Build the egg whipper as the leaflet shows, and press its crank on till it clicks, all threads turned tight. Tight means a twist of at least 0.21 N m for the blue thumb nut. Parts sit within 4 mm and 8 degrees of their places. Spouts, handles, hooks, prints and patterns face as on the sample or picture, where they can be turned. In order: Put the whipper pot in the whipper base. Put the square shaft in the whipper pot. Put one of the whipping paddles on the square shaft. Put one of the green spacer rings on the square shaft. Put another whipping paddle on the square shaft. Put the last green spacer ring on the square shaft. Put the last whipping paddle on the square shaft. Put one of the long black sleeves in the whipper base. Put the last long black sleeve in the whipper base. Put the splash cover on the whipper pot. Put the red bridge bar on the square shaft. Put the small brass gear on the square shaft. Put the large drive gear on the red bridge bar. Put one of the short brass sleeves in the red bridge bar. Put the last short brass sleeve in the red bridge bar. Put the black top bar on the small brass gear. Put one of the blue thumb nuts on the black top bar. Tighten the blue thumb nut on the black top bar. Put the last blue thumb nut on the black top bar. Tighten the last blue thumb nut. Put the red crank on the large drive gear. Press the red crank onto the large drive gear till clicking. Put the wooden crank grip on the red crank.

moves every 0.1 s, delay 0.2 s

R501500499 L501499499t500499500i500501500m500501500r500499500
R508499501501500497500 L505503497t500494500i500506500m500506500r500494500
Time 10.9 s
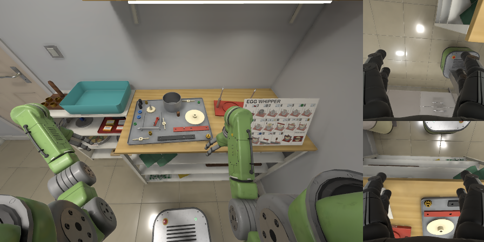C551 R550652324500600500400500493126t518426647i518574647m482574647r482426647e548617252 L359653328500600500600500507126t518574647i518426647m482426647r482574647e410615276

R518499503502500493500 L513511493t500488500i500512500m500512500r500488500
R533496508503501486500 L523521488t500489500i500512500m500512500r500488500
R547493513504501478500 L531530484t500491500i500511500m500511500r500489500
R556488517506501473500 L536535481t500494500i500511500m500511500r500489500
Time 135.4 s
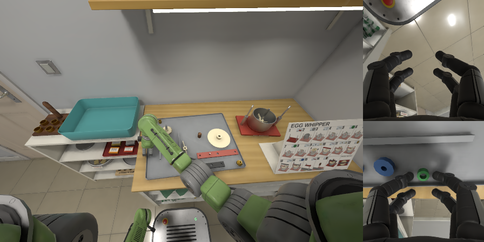C551 R448677337479598498512500401032t518476647i518524646m482524647r482476647e513623282 L434771249477597489455479413040t518528647i518472647m482472647r482528647e450647212

R501500499t500503500i500498500m500497500r500503500
Rt500505500i500496500m500494500r500505500
Rt500505500r500505500
Rt500505500i500496500m500494500r500505500
Rt500505500i500496500m500495500r500505500
Rt500505500i500496500
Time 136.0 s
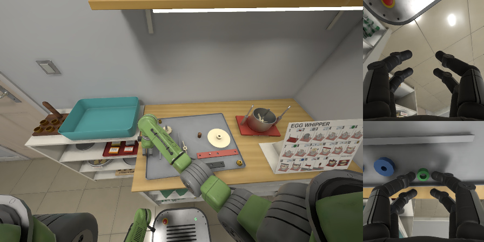C551 R448677337480598498512500401024t518480647i518521646m482519647r482481647e513623282 L434771249477597489455479413040t518528647i518472647m482472647r482528647e450647212

Ri500496500r500503500
Rt500502499i500497499m500496499r500504499
Rt500505498i500492497m500492497r500508497
Rm500492497
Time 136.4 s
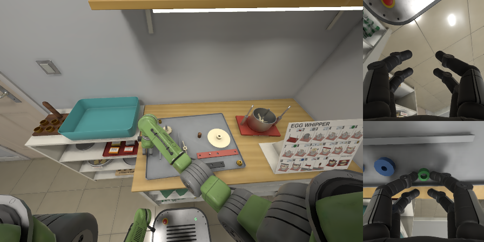C551 R448677337479598498512500401018t518484647i518518647m482515647r482485647e513623282 L434771249477597489455479413040t518528647i518472647m482472647r482528647e450647212

Rt500507498i500492498m500493498r500506498
hold
R501499499m500498499
R501493499
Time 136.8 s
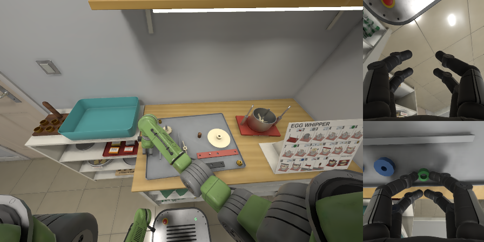C551 R448677337479598498512500401016t518485646i518517646m482507644r482492644e513623282 L434771249477597489455479413040t518528647i518472647m482472647r482528647e450647212

R500486499t500504498i500494498m500501500r500499500
R500473500t500503499i500495499m500502501r500498501
R501470499i500496499m500503501
R501497499i500495498m500501500
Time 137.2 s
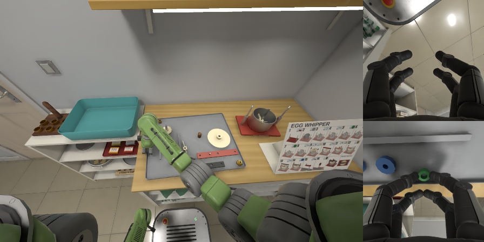C551 R448673337479598498512500401017t518485646i518517647m482507644r482492644e513621282 L434771249477597489455479413040t518528647i518472647m482472647r482528647e450647212

R501526499i500494498
R501513499
R501480500
R501470499
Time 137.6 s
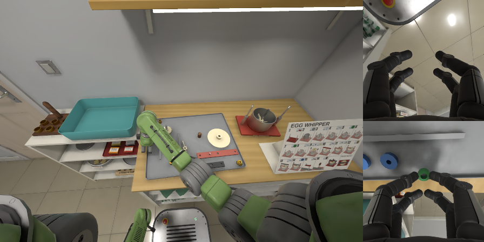C551 R448675337480598497512500401017t518485647i518517647m482508644r482490645e513622282 L434771249477597489455479413040t518528647i518472647m482472647r482528647e450647212

R502479498
R501490498
hold
hold
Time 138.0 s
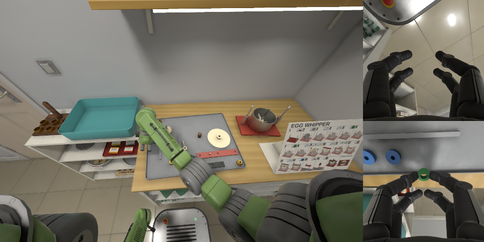C551 R448665337479598498512500401017t518485647i518517647m482508644r482490645e512619283 L434771249477597489455479413040t518528647i518472647m482472647r482528647e450647212

R501499500
hold
R504494499500501500500
R510486499500502500500
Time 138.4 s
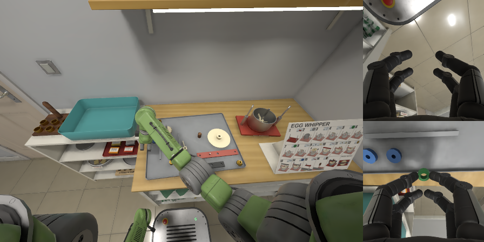C551 R448665337479598498512500401017t518485647i518517647m482508644r482490645e512618283 L434771249477597489455479413040t518528647i518472647m482472647r482528647e450647211

R524479501501504501500
R541476502502506501500
R554478503502507501500
R561481504502508501500
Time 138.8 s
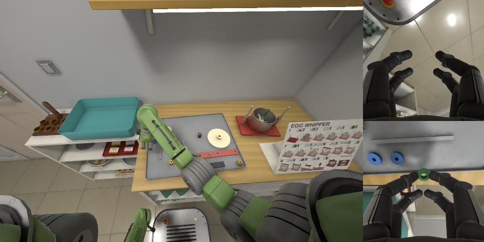C551 R455659337478598499508501400017t518485647i518517647m482508644r482490645e518618280 L434771249477597489455479413040t518528647i518472647m482472647r482528647e450647211

R563485505501510501500
R564487505501512500500
R563488506501515499500r500501499
R563488506501517498500i500494498e523500487
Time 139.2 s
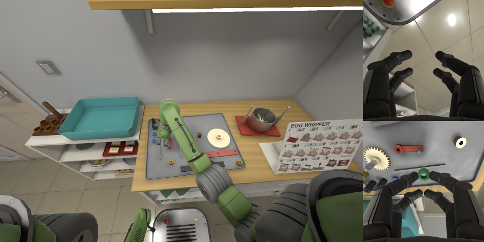C551 R479651340477597505495504400017t518485647i518517647m482508644r482490645e531620274 L434771249477597489455479413040t518528647i518472647m482472647r482528647e450647212

R563488507501519498500e520500490
R563488508501520498500t500505499i500493498m500498500r500501500
R563488510501523498500t500506498i500492497m500497499r500502499
R562488511501525498500t500507498i500491497m500497499r500503499
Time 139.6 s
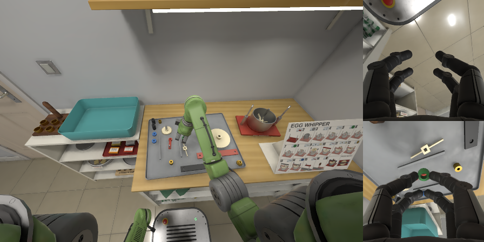C551 R504646343480597512471506405017t518485647i518517646m482508644r482492644e540619269 L434771249477597489455479413040t518528647i518472647m482472647r482528647e450647212

R562488512501527499500t500505498i500493498m500499500r500501500
R561488513500528499500t500504499i500494499m500501501r500499501
R561488514500529499500t500503499i500495499m500502501r500498501
R561488515501529499500i500496499m500502501r500497501
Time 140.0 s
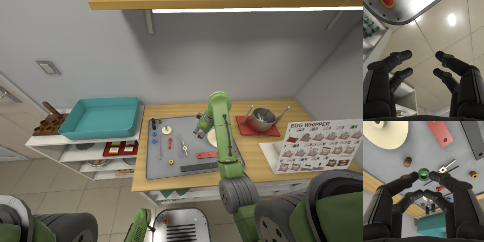C551 R530641348486597520439507421016t518485647i518517646m482507644r482492644e546616269 L434771249477597489455479413040t518528647i518472647m482472647r482528647e450647212

R560488517502529499500t500502499m500503501
R560488519501528500500
R560487520501527501500i500497499r500498501e517491522
R559487521501526501500e519490524
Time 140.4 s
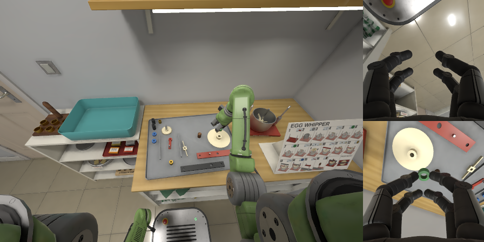C551 R555637355495597524413508452017t518484647i518518647m482509645r482490645e551612274 L434771249477597489455479413040t518528647i518472647m482472647r482528647e450647212

R558488522501525501500m500501500e521488526
R558487523501523501500e523485527
R558487524501521501500e526484528
R557487525501518501500e528482531
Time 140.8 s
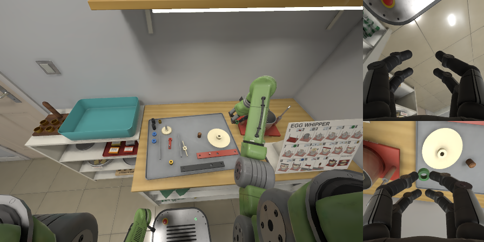C551 R580632364502597525401505486018t518484647i518518647m482510646r482488646e560607285 L433771249477597489455479413040t518528647i518472647m482472647r482528647e450647212

R557487526501516501500
R557487527500514501500
R557488528500512501500
R556490528500510501500
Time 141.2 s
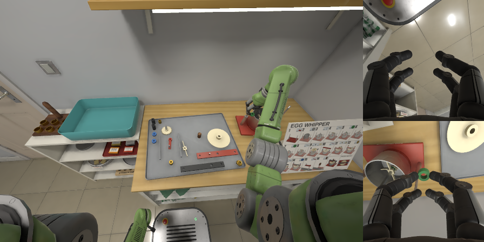C551 R603627375505597523401503511018t518484647i518518647m482511646r482488646e573597298 L433771249477597489455479413040t518528647i518472647m482472647r482528647e450647212

R553493527500509501500
R547498524499507501500i500497499
R535503518500505500500
R521508511501504499500
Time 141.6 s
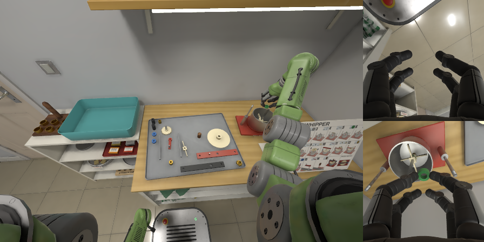C551 R626624386505598520403500525018t518484647i518518647m482511646r482488646e586581310 L433771249477597489455479413040t518528647i518472647m482472647r482528647e449647211

R510509505
hold
hold
hold
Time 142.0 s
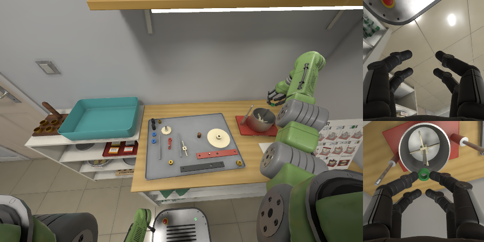C551 R634628390506598519404500530018t518484647i518518647m482511646r482488646e590577313 L433771249477597489455479413040t518528647i518472647m482472647r482528647e449647211

R499499499500500500500
R499499499
hold
hold
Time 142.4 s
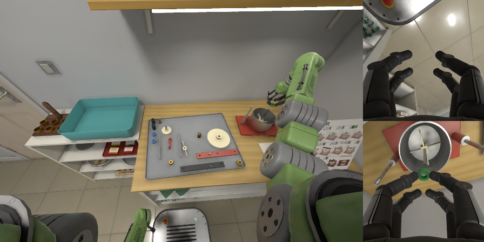C551 R635628390506598520404500529018t518484647i518518647m482511646r482488646e590576313 L433771249477597489455479413040t518528647i518472647m482472647r482528647e449647211

hold
hold
R497498498
hold
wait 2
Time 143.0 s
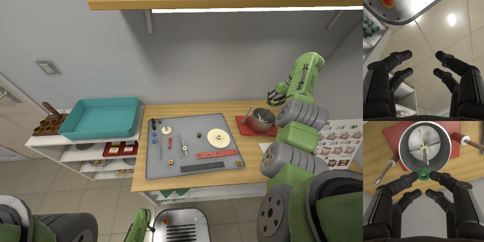C551 R634628390506598520404500530018t518484647i518518647m482511646r482488646e590577313 L433771249477597489455479413040t518528647i518472647m482472647r482528647e449647211

R497500498
R495503497
R495507496
R496510496
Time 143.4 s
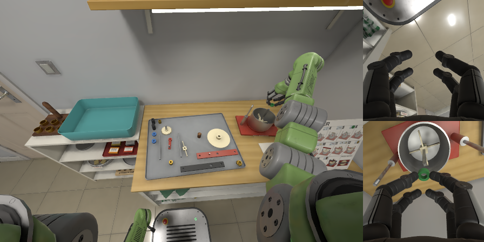C551 R633628390506598520404500529018t518484647i518518647m482511646r482488646e589578312 L433771249477597489455479413040t518528647i518472647m482472647r482528647e449647211

R497510497
R498507499
R499504499
hold
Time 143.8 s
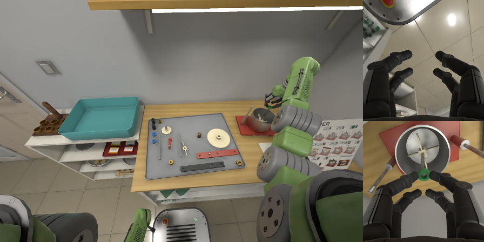C551 R633633389506598520404500530018t518484647i518518647m482511646r482488646e589582312 L433771249477597489455479413040t518528647i518472647m482472647r482528647e449647211

hold
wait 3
R499501498
R499503498
R499503499
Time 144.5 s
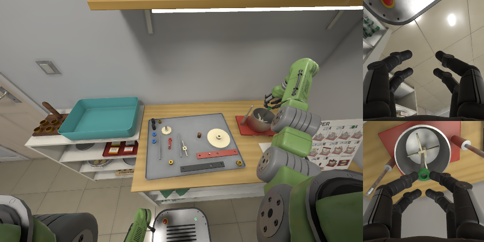C551 R633633389506598520404500529018t518484647i518518647m482511646r482488646e589582312 L433771249477597489455479413040t518528647i518472647m482472647r482528647e449647211

hold
R499498499
R499497498
R499500498
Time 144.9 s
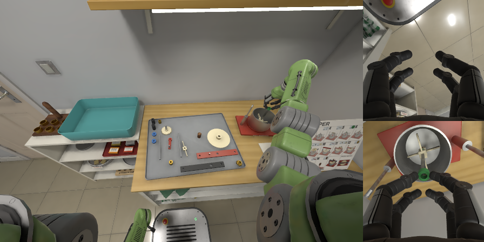C551 R633635389506598520404500529018t518484647i518518647m482511646r482488646e589583312 L433771249477597489455479413040t518528647i518472647m482472647r482528647e449647211

R499504498
R499504499
hold
hold
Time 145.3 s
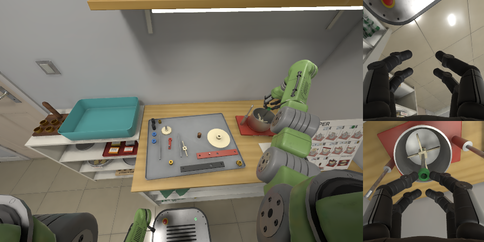C551 R633635389506598520404500529018t518484647i518518647m482511646r482488646e589583312 L433771249477597489455479413040t518528647i518472647m482472647r482528647e449647211

hold
R498508498
R499518498
R499528499
R500531499
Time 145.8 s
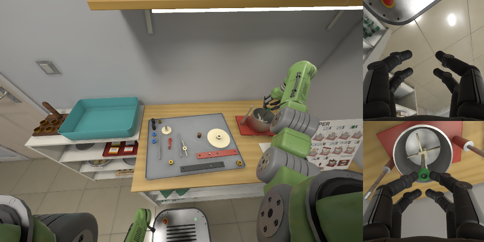C551 R633638389506598520404500529018t518484647i518518647m482511646r482488646e589586311 L433771249477597489455479413040t518528647i518472647m482472647r482528647e449647211

R500534499
R500531499
R499515499
R498498498
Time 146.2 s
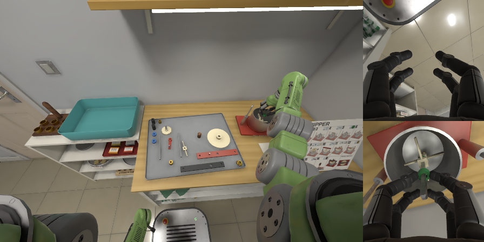C551 R633652389506598519404500529018t518484647i518518647m482511646r482488646e589591311 L433771249477597489455479413040t518528647i518472647m482472647r482528647e449647211

R498479499
R498468498
R499463499
R499467498
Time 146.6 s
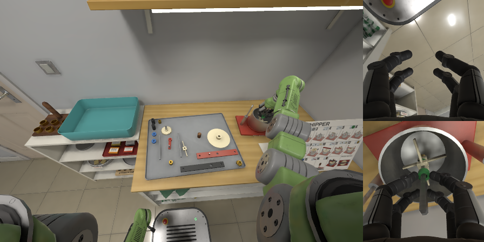C551 R633650389506598520404500530018t518484647i518518647m482511646r482488646e588589311 L433771249477597489455479413040t518528647i518472647m482472647r482528647e449647211

hold
R499500498
R499518499
R499529499
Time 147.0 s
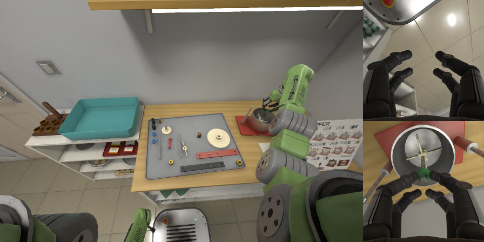C551 R633640389506598520404500530018t518484647i518518647m482511646r482488646e589586311 L433771249477597489455479413040t518528647i518472647m482472647r482528647e449647211

R499533499
R500532499
R500524499
R499517498t500501500
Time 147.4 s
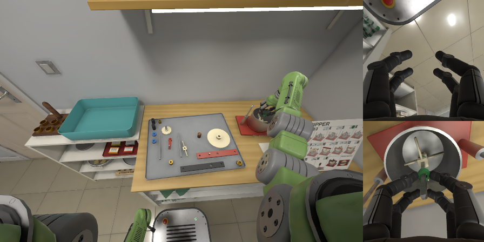C551 R633652389506598519404500529018t518484647i518518647m482511646r482488646e589590311 L433771249477597489455479413040t518528647i518472647m482472647r482528647e449647211

R498508498i500499500
R499502499t500499500i500501500
Rt500499500i500502500m500502500r500498500
Rt500498500i500502500m500503500r500497500
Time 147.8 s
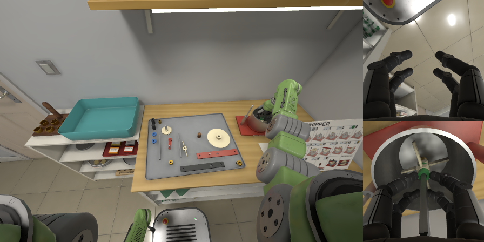C551 R633658389506598520404500529018t518484647i518518647m482511646r482488646e588592311 L433771249477597489455479413040t518528647i518472647m482472647r482528647e449647211

Rt500497500i500503500m500504500r500496500
Rt500495499i500505499m500508500r500492500
Ri500503500m500508501
Ri500501500
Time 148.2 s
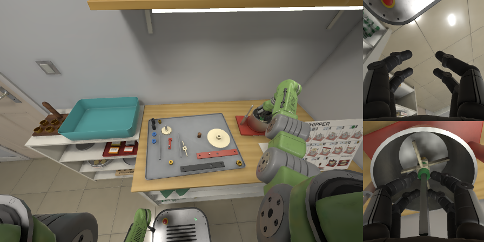C551 R633658389506598520404500530024t518481647i518521647m482514646r482485646e589592311 L433771249477597489455479413040t518528647i518472647m482472647r482528647e449647211

Rt500499500i500499500m500504501r500497501
hold
Rr500499500
hold
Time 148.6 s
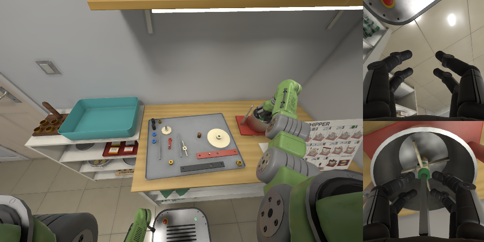C551 R633658389506598520404500530029t518478646i518522647m482522647r482478647e589592311 L433771249477597489455479413040t518528647i518472647m482472647r482528647e449647211

hold
R499488498t500495500i500505500m500506500r500494500
R499475498500498500500t500493500i500507500m500507500r500493500
R499459499500496500500e501487500
R498449499499495500500e502479503
R499443499499493500500r500498500
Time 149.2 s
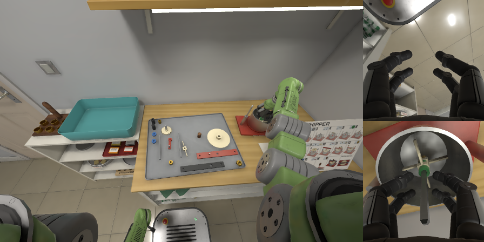C551 R633652389505598520404500528038t518473647i518527647m482527647r482473646e589590311 L433771249477597489455479413040t518528647i518472647m482472647r482528647e449647211

R496444498499492501500m500501500
R487448494499491501500
R476454490499490501500
R462471485498488501500
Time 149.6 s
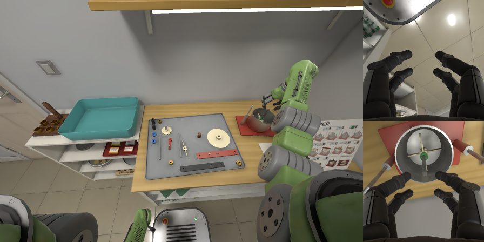C551 R632630389503598519402500518042t518471647i518529647m482529647r482471646e589579312 L433771249477597489455479413040t518528647i518472647m482472647r482528647e449647212

R452486482498486502500
R447500480498484502500
R447507480499483502500
R449512481499481502500
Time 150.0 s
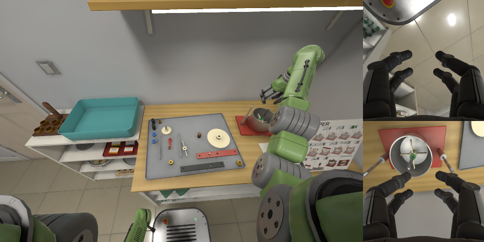C551 R616620383499598518400499500042t518471647i518529647m482529647r482471646e580583306 L433771249477597489455479413040t518528647i518472647m482472647r482528647e449647212

R451514481499480503500
R453514482499481503500
R454514483500481503500
R456513484500481503500
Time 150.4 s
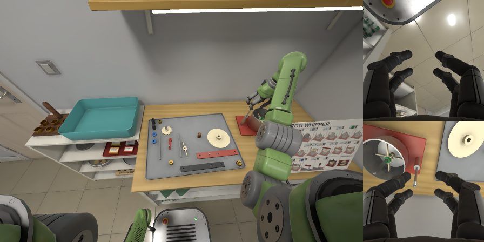C551 R596624376492598517404497474042t518471647i518529647m482529647r482471646e570591298 L433771249477597489455479413040t518528647i518472647m482472647r482528647e449647212

R457513484500480503500
R458513484501480503500
R458513484501481503500
R457513484501481504500
